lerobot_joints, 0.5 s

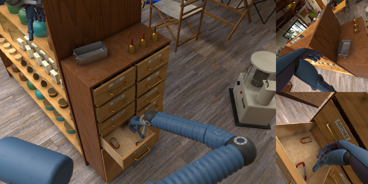R joints 107 64 -123 118 78 -33 -3, 634 -297 132, 7 -10 -99, 53 85 -5, 26, tips 15 21 145, 23 62 142, 6 62 142, -11 63 137. L joints 142 35 -87 92 -82 98 -122, 622 118 846, 0 0 -100, -100 0 0, 116, tips 15 27 139, 23 -111 142, 6 -111 142, -10 -112 137. Torso joints 281. Camera -230 -296 1402, 69 1 -73, 3 -100 2
{"right_j1.pos": 106.9, "right_j2.pos": 64.2, "right_j3.pos": -122.6, "right_j4.pos": 118.1, "right_j5.pos": 78.3, "right_j6.pos": -33.2, "right_j7.pos": -3.3, "right_grip.pos": 22, "right_thumb_x.pos": 14.7, "right_thumb_y.pos": 21.2, "right_thumb_z.pos": 144.7, "right_index_x.pos": 23.1, "right_index_y.pos": 61.5, "right_index_z.pos": 142.4, "right_middle_x.pos": 6.2, "right_middle_y.pos": 62.1, "right_middle_z.pos": 142.0, "right_ring_x.pos": -10.6, "right_ring_y.pos": 62.7, "right_ring_z.pos": 137.4, "left_j1.pos": 142.2, "left_j2.pos": 35.2, "left_j3.pos": -86.7, "left_j4.pos": 92.4, "left_j5.pos": -81.9, "left_j6.pos": 98.3, "left_j7.pos": -122.0, "left_grip.pos": 100, "left_thumb_x.pos": 15.1, "left_thumb_y.pos": 26.9, "left_thumb_z.pos": 138.8, "left_index_x.pos": 23.0, "left_index_y.pos": -110.9, "left_index_z.pos": 142.2, "left_middle_x.pos": 6.0, "left_middle_y.pos": -110.8, "left_middle_z.pos": 142.1, "left_ring_x.pos": -10.5, "left_ring_y.pos": -111.5, "left_ring_z.pos": 137.5, "t1.pos": 280.8}

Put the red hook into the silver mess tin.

{"right_j1.pos": 103.1, "right_j2.pos": 62.4, "right_j3.pos": -119.3, "right_j4.pos": 112.9, "right_j5.pos": 103.5, "right_j6.pos": -37.6, "right_j7.pos": -41.8, "right_grip.pos": 22, "right_thumb_x.pos": 14.8, "right_thumb_y.pos": 21.1, "right_thumb_z.pos": 144.7, "right_index_x.pos": 23.1, "right_index_y.pos": 61.6, "right_index_z.pos": 142.4, "right_middle_x.pos": 6.2, "right_middle_y.pos": 62.1, "right_middle_z.pos": 141.9, "right_ring_x.pos": -10.9, "right_ring_y.pos": 62.9, "right_ring_z.pos": 137.5, "left_j1.pos": 142.1, "left_j2.pos": 35.3, "left_j3.pos": -86.7, "left_j4.pos": 92.4, "left_j5.pos": -81.9, "left_j6.pos": 98.3, "left_j7.pos": -122.0, "left_grip.pos": 100, "left_thumb_x.pos": 15.1, "left_thumb_y.pos": 26.9, "left_thumb_z.pos": 138.8, "left_index_x.pos": 23.0, "left_index_y.pos": -110.9, "left_index_z.pos": 142.2, "left_middle_x.pos": 6.0, "left_middle_y.pos": -110.8, "left_middle_z.pos": 142.1, "left_ring_x.pos": -10.5, "left_ring_y.pos": -111.5, "left_ring_z.pos": 137.5, "t1.pos": 280.8}
